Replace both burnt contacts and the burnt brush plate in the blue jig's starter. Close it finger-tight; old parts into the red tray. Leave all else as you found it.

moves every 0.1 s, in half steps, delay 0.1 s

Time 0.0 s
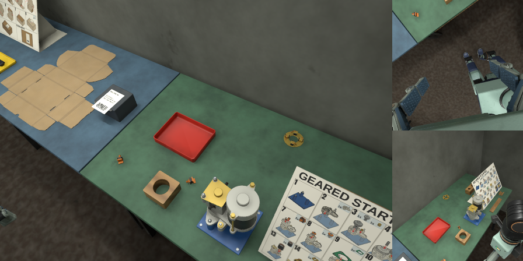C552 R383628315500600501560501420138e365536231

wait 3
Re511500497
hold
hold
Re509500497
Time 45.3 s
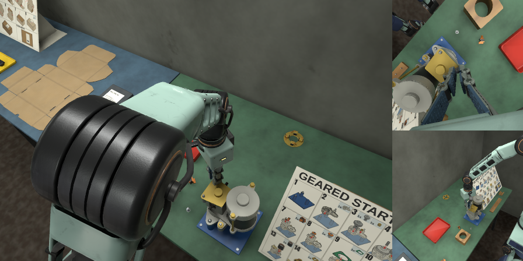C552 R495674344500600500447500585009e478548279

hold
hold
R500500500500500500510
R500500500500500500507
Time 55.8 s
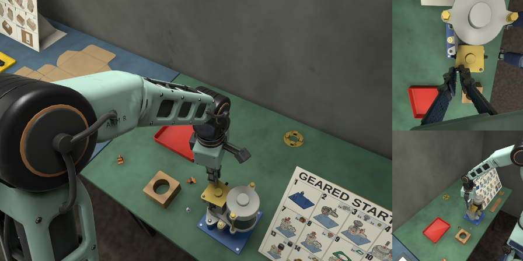C552 R495674344500600500490500400009e458547288

R500500500499382502500
R500500500499380502500
R500500500501380503500
R500500500501382503500
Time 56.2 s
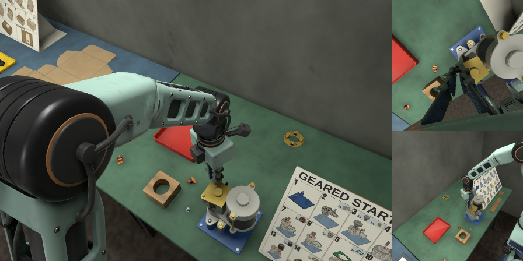C552 R495674344500600500571500430009e463547286

R500500500502382501500
R500500500500382500500
R500500500499382502500
R500500500499382502500
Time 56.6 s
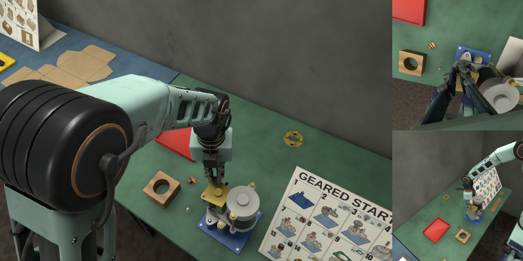C552 R495674344500600500599500512009e467547284

R500500500501382503500
R500500500501380503500
R499500502502382501500
R497500501500380500500
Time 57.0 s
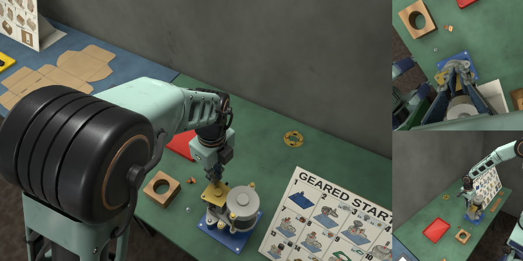C552 R495674344500600500553500585009e472547281

R500500500500380500500
R500500500501382503500
R500500500501390503500
R498500499499406502500e514502494
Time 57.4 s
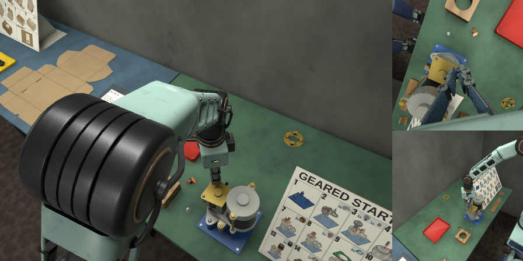C552 R495674344500600500468500595009e477548279

R498500499500442500500
hold
hold
hold
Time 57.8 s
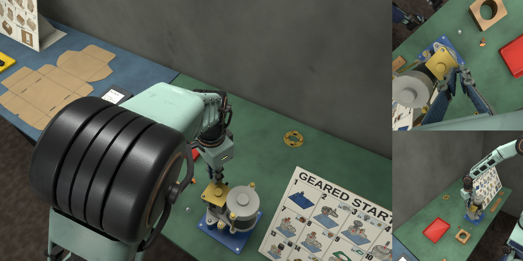C552 R495674344500600500445500584009e478548278

R500500500499500502507
hold
hold
hold
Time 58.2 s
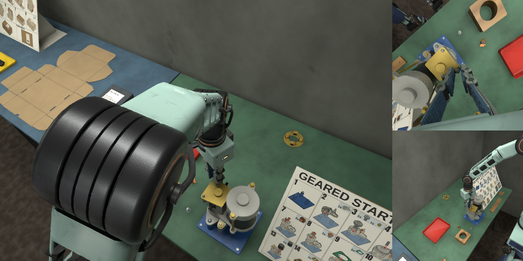C552 R495674344500600500445500584017e479548278

R500500500501524498500
R500500500501564498500
R498498499500594500500
R500500500500610500500
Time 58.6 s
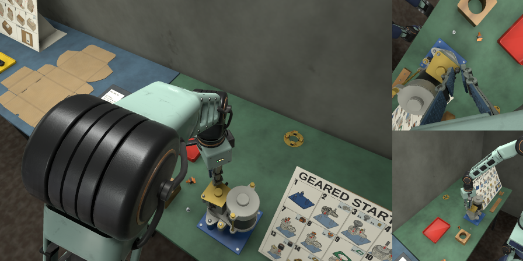C552 R494674344500600500484500599017e476547279

R500500500498616499500
R500500500498620499500
R500500500499618497500
R500500500499616497500
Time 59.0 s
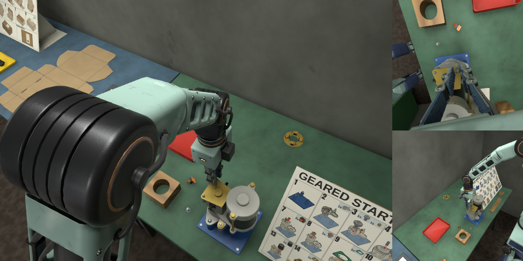C552 R495674344500600500558500582017e472547281

R500500500500618500500
R500500500500620500500
R500500500498618499500
R499500502499620497500
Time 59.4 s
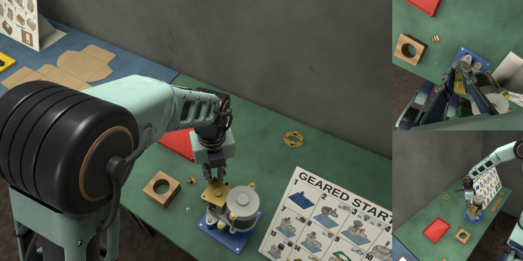C552 R495674344500600500600500494017e466547284

R500500500499618497500
R501500498500620500500
R500500500500620500500
R500500500499618497500
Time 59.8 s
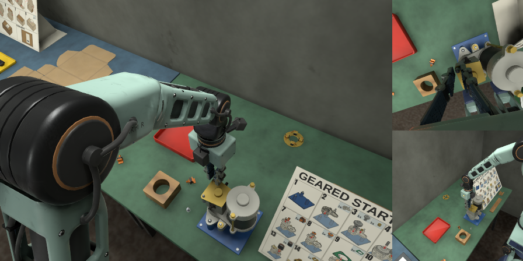C552 R495674344500600500558500419017e462547286

R500500500499618497500
R500500500500618500500
R500500500500620500500
R500500500499620497500
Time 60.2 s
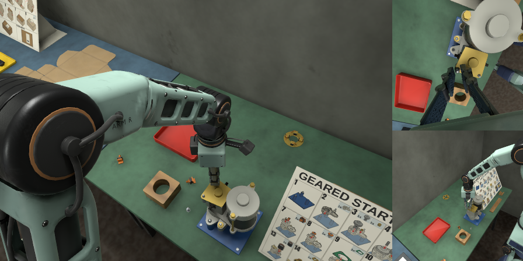C552 R495674344500600500472500404017e457547289

R498500499499618497500
R500500500501616498500
R500500500500614500500
R500500500500606500500e471508518
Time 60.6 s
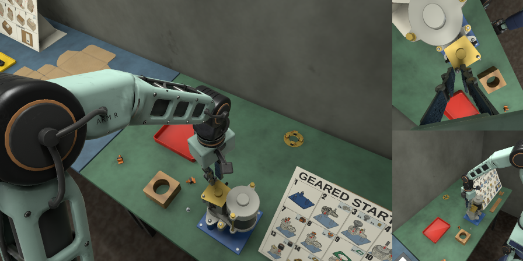C552 R495674344500600500413500451017e453548291

R500500500501578498490
R500500500499538497500
hold
R500500500499500502500
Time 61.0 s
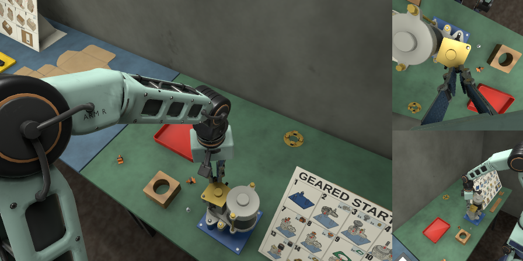C552 R495674344500600500400500495010e448549294

hold
hold
R500500500500476500500
R500500500500438500500
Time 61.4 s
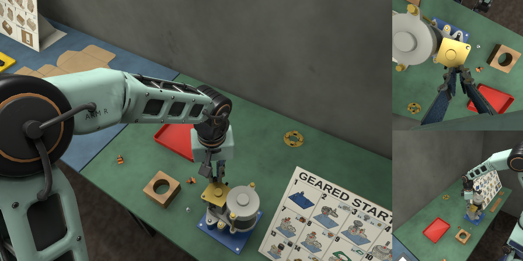C552 R495674344500600500401500488009e449549293

R500500500500406500500
R500500500502390501500
R500500500501384503500
R500500500499382502500
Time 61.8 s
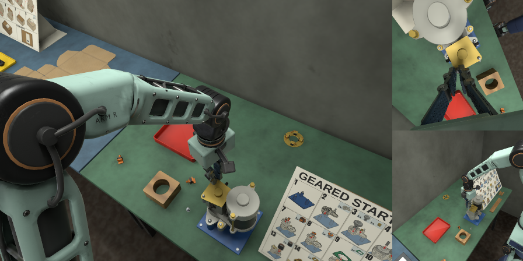C552 R495674344500600500437500422009e454548290

R500500500499380502500
R498500499501382503500
R498500499501382503500
R498500499499380502500
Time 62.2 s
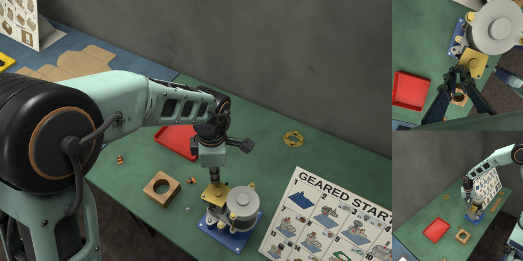C552 R495673344500600500522500403009e459547287

R498500499499380502500
R498500499501382503500
R498500499501382503500
R498500499499382502500
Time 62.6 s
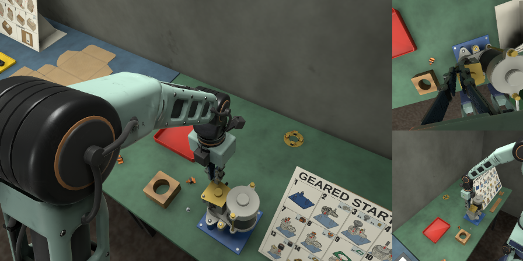C552 R495673344500600500590500457009e464546285

R500500500499382502500
R500500500501382503500
R500500500501382503500
R500500500502380501500
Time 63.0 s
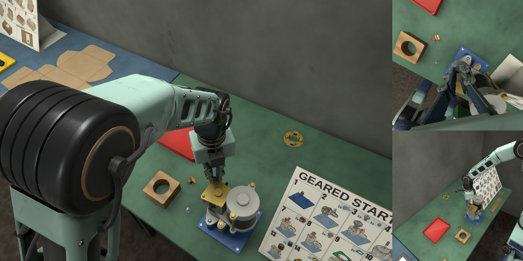C552 R495673344500600500590500544009e469547283

R500500500500382500500
R500500500500380500500
R500500500499382502500
R500500500501382503500
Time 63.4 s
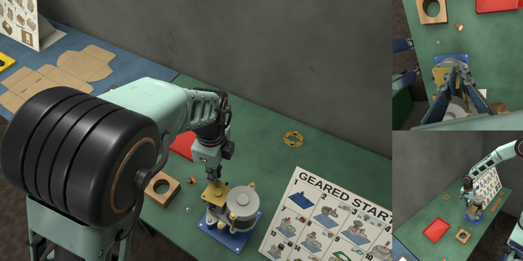C552 R495673344500600500522500598009e474547280

R500500500501386503500
R500500500502394501500
R500500500500420500500
R500500500500462500500
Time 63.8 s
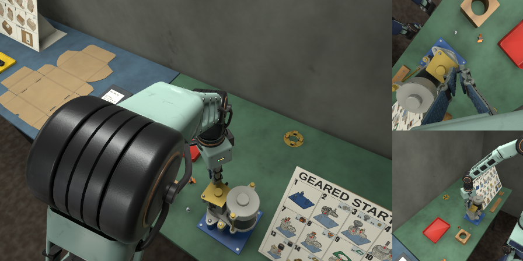C552 R495673344500600500449500586009e479548278

hold
hold
R500500500500502500507
hold
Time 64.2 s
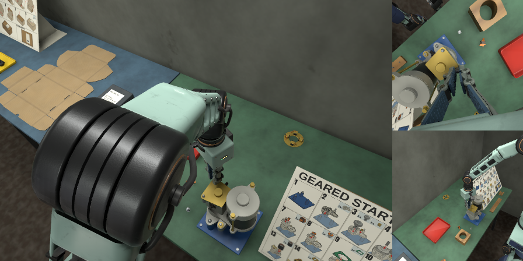C552 R495673344500600500446500584010e479548278

hold
hold
R500500500500506500500
R500500500500540500500
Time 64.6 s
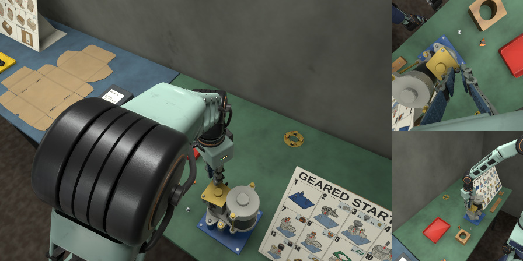C552 R495673344500600500447500585017e479548278

R499500502500580500500
R499500502500606500500
R500500500500616500500
R501500498498616499500
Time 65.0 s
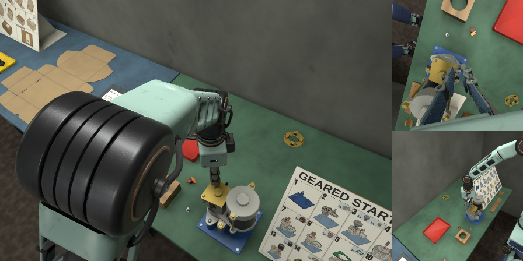C552 R495673344500600500517500599017e475547280

R501500498498618499500
R500500500499618497500
R500500500499620497500
R500500500500618500500
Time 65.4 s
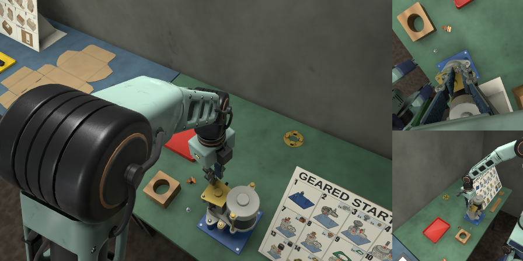C552 R495673344500600500587500548017e469547282

R500500500500618500500
R500500500498620499500
R500500500499618497500
R500500500499618497500e470500514
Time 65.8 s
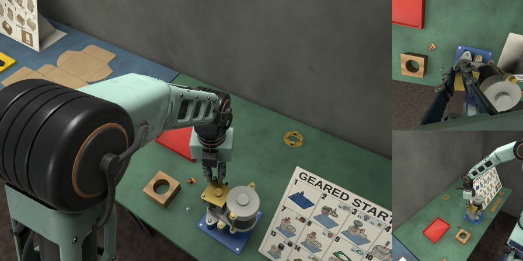C552 R495673344500600500593500462017e465546285

R498500499500618500500
R500500500500618500500
R503500499499620497500
R500500500499620497500
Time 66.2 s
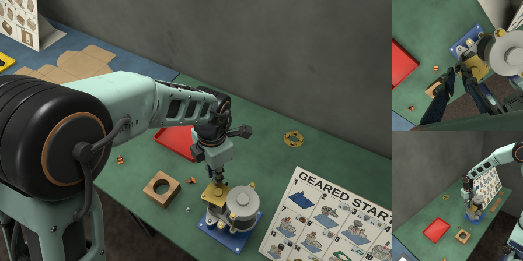C552 R495673344500600500528500404017e460547287

R497500501500616500500
R500500500500618500500
R500500500499618497500
R500500500499620497500
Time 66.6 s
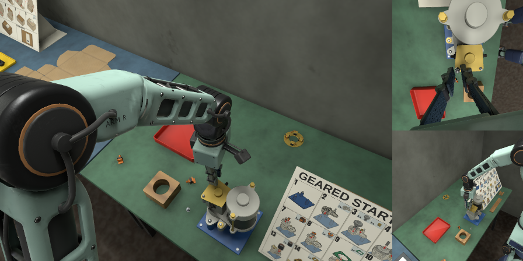C552 R495673344500600500443500418017e455548290

R500500500501616498500
R500500500500612500500
R500500500500598500490
R500500500500558500500
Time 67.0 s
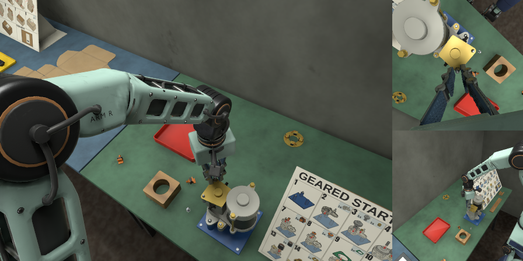C552 R495673344500600500401500486015e450549292

hold
hold
R500500500498494499500
R500500500498470499500
